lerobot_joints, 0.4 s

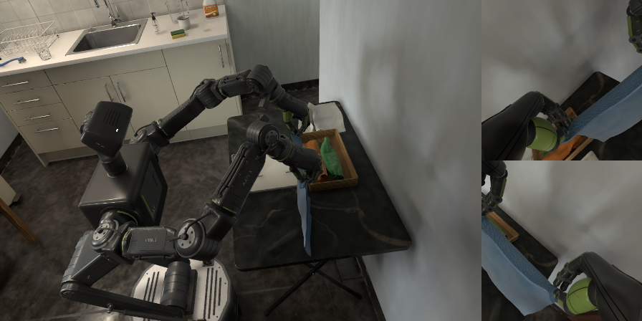R joints 109 21 -68 64 73 -92 31, 607 -111 334, 0 0 -100, 98 17 0, 2, tips 16 39 123, 23 56 125, 6 56 125, -10 43 56, -22 42 51. L joints 115 21 -80 63 80 -87 36, 609 106 334, 0 0 -100, -99 11 0, 0, tips 16 -44 122, 24 -52 124, 7 -55 125, -10 -43 56, -22 -42 51. Torso joints 253. Base. Camera 529 -786 1029, -10 74 -66, 99 0 -15
{"right_j1.pos": 108.8, "right_j2.pos": 20.8, "right_j3.pos": -68.4, "right_j4.pos": 64.0, "right_j5.pos": 73.1, "right_j6.pos": -91.7, "right_j7.pos": 31.4, "right_grip.pos": 2, "right_thumb_x.pos": 15.7, "right_thumb_y.pos": 39.3, "right_thumb_z.pos": 122.8, "right_index_x.pos": 23.4, "right_index_y.pos": 55.7, "right_index_z.pos": 124.6, "right_middle_x.pos": 6.0, "right_middle_y.pos": 56.0, "right_middle_z.pos": 124.5, "right_ring_x.pos": -10.2, "right_ring_y.pos": 43.4, "right_ring_z.pos": 55.8, "right_little_x.pos": -21.8, "right_little_y.pos": 41.9, "right_little_z.pos": 50.9, "left_j1.pos": 114.9, "left_j2.pos": 20.6, "left_j3.pos": -80.4, "left_j4.pos": 63.0, "left_j5.pos": 80.5, "left_j6.pos": -87.2, "left_j7.pos": 36.4, "left_grip.pos": 0, "left_thumb_x.pos": 16.0, "left_thumb_y.pos": -44.5, "left_thumb_z.pos": 122.2, "left_index_x.pos": 23.6, "left_index_y.pos": -52.2, "left_index_z.pos": 123.9, "left_middle_x.pos": 6.6, "left_middle_y.pos": -54.8, "left_middle_z.pos": 124.9, "left_ring_x.pos": -10.1, "left_ring_y.pos": -42.7, "left_ring_z.pos": 55.8, "left_little_x.pos": -21.9, "left_little_y.pos": -41.9, "left_little_z.pos": 51.0, "t1.pos": 252.8, "forward.pos": 0.0, "left.pos": 0.0, "turn_left.pos": 0.0}

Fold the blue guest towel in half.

{"right_j1.pos": 108.9, "right_j2.pos": 21.0, "right_j3.pos": -68.3, "right_j4.pos": 64.3, "right_j5.pos": 73.2, "right_j6.pos": -91.9, "right_j7.pos": 31.5, "right_grip.pos": 0, "right_thumb_x.pos": 16.8, "right_thumb_y.pos": 50.3, "right_thumb_z.pos": 118.7, "right_index_x.pos": 22.3, "right_index_y.pos": 49.8, "right_index_z.pos": 122.5, "right_middle_x.pos": 6.1, "right_middle_y.pos": 50.5, "right_middle_z.pos": 122.2, "right_ring_x.pos": -10.3, "right_ring_y.pos": 43.7, "right_ring_z.pos": 55.6, "right_little_x.pos": -21.4, "right_little_y.pos": 41.9, "right_little_z.pos": 50.9, "left_j1.pos": 114.9, "left_j2.pos": 20.6, "left_j3.pos": -80.4, "left_j4.pos": 63.1, "left_j5.pos": 80.4, "left_j6.pos": -87.2, "left_j7.pos": 36.5, "left_grip.pos": 0, "left_thumb_x.pos": 16.4, "left_thumb_y.pos": -52.5, "left_thumb_z.pos": 118.7, "left_index_x.pos": 22.5, "left_index_y.pos": -48.1, "left_index_z.pos": 122.2, "left_middle_x.pos": 6.0, "left_middle_y.pos": -48.6, "left_middle_z.pos": 121.8, "left_ring_x.pos": -10.2, "left_ring_y.pos": -43.0, "left_ring_z.pos": 55.5, "left_little_x.pos": -21.4, "left_little_y.pos": -41.5, "left_little_z.pos": 51.1, "t1.pos": 252.8, "forward.pos": 0.0, "left.pos": 0.2, "turn_left.pos": 0.0}
